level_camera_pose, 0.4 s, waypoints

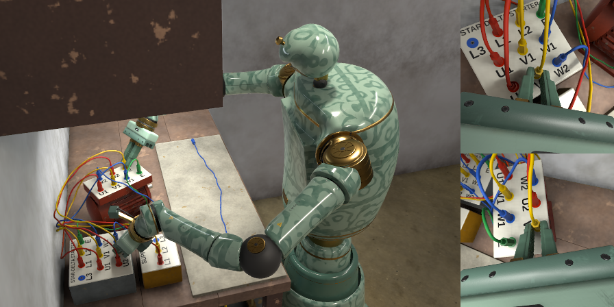R -334 847 1212, -47 75 -47, -70 1 71, 12. L -307 920 903, -58 77 28, 43 0 90, 12. Base. Camera 1020, 0 56 83, 100 0 0
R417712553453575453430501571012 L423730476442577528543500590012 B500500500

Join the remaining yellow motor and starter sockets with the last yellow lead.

R417712553453575453430501571027 L423730476442577528543500590027
